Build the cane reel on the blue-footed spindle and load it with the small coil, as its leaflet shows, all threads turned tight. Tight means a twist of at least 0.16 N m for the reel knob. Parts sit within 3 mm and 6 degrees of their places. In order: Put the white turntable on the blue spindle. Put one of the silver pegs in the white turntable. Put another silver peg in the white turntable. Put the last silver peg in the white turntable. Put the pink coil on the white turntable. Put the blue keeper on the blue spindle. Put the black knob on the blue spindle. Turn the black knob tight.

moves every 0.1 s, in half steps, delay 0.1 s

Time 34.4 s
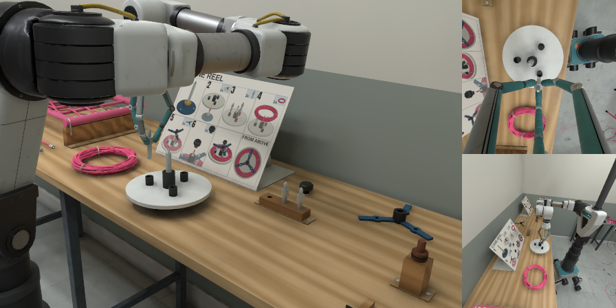C520 R451589514500600500407500463013t500486699i510506699m489506699e523525463

R498532500
hold
R496508500
hold
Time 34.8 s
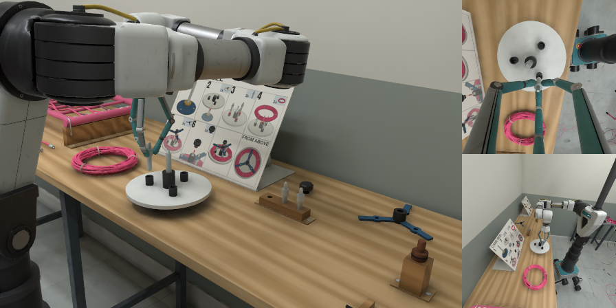C520 R451596514500600500407500462013t500486699i510506699m489506699e523528463

hold
hold
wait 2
R494504498502500498500i486491494m515491494
R492512496504500496500
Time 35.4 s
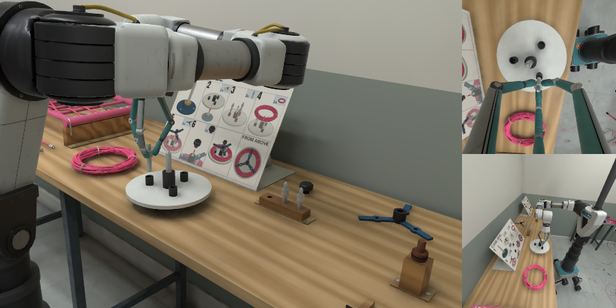C520 R451596514500600500407500462013t500486699i510506699m489506699e523529463

R492520496504500494500
R494526496
R496528498
R498532498
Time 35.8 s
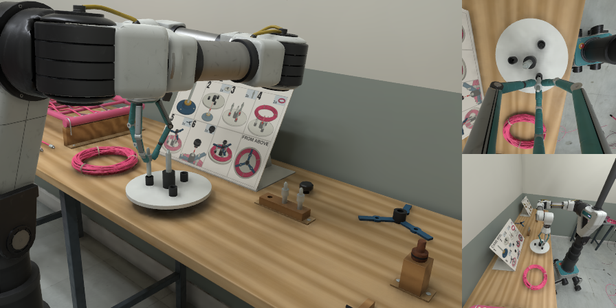C520 R451600513502600502407503462013t500486699i510506699m489506699e523529463

R498530498
R498526498
R498518500
hold
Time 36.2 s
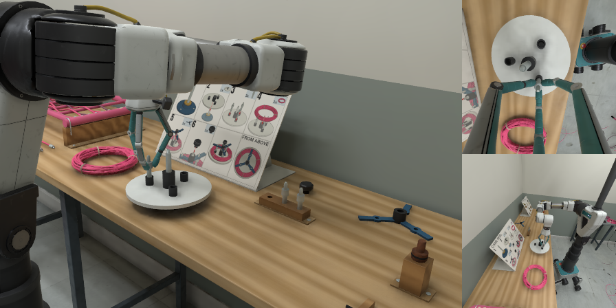C520 R451604513503600502407503462013t500486699i510506699m489506699e522532463

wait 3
Rt500506498i493496497m508496497
R498498500t500500501i500500501m500500501
R498496500t500499500i501500500m499500500
R498494500t500498500i501501500m499500500
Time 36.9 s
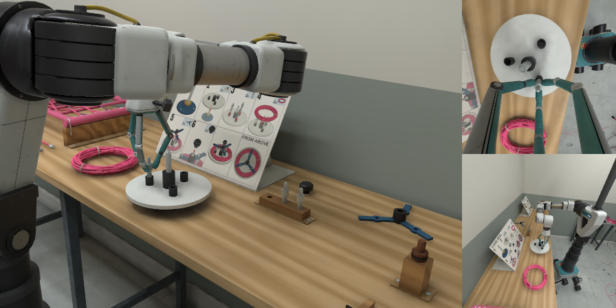C520 R451605513503600502408503462016t500485699i512507700m488507700e522533463

R498482498t500498499i501501499m498501499
R496466498t500498500i502501500
R496438498t500495500i506503500m494503500
R500412498t500497500e506452500
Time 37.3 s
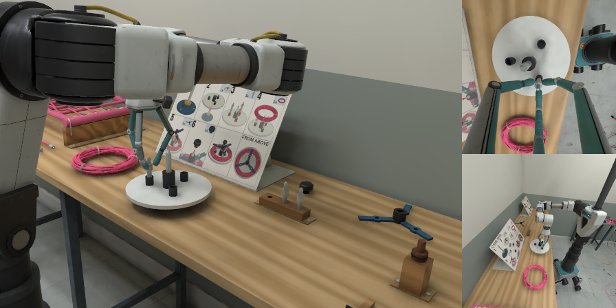C520 R451601513503600502407503462022t500481699i515508699m485508699e523531463

R516400497t500498500e515444489
R538402494i501501500m499501500
R575422488t500499501
R607442482
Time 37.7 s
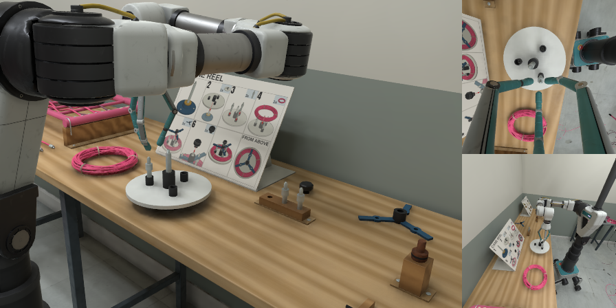C520 R454588513503600502408503462029t500479699i518510699m481510699e524524462

R634468478498500502500
R646488477
R650504477
R650516477
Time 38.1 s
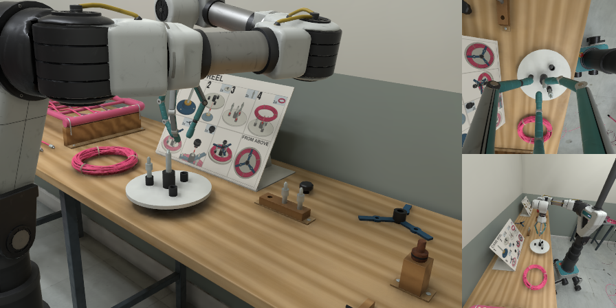C520 R474583510501600501407502462030t500478700i518510699m481510699e534521448

R650524477
R648530475498500500500
R648536475
R646540477
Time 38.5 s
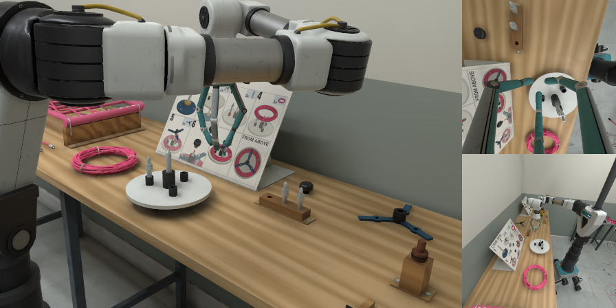C520 R501588506501600501408501462030t500478700i518510699m481510699e543524428

R644544477500500500500e521510417
R640548478
R630550478500500500500
R611548481
